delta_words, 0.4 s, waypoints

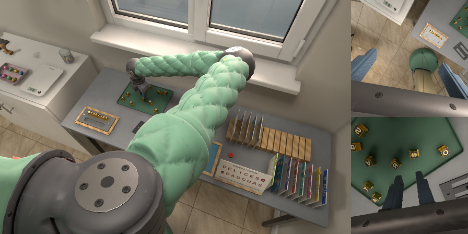R -217 927 710, 0 100 0, 67 0 -74, 23. L -716 367 683, 0 100 0, 100 0 -7, 110. Base. Camera 1783, -4 85 52, 100 4 0

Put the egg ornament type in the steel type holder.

R right 30 down 23 away 6 cw 7 L down 1 B500500500
